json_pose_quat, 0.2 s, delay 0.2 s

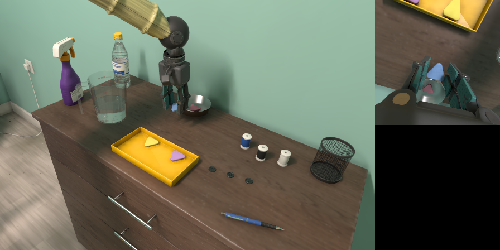R 945 -379 80, 7 -1 -100, -5 100 -1, 42. Camera 351 -827 520, 68 46 -57, 59 -81 5
{"arm": {"position": [0.945, -0.379, 0.080], "rotation": [0.036, -0.023, 0.999, -0.005], "gripper": 0.042}}

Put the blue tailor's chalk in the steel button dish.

{"arm": {"position": [1.029, -0.375, 0.078], "rotation": [0.058, -0.018, 0.998, -0.011], "gripper": 0.038}}
